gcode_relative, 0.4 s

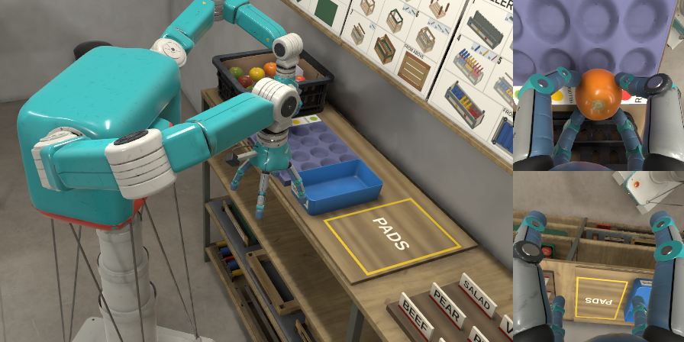R 450 -178 285, 0 0 -100, 0 100 0, 126, tips 0 -73 123, 72 0 123, 0 72 123, -72 0 123. L 349 469 116, 0 0 -100, -13 -99 0, 46, tips 0 31 123, 32 0 123, 0 -29 122, -29 0 122. Base. Camera 640 -1132 1011, -18 80 -57, 97 25 4

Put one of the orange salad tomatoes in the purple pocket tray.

T2 G91 G1 X2.6 Y-4.3 Z-49.7 A0.0 B0.0 C0.0 S31.6
T2 M100 (middle) -1.0 0.0 0.0
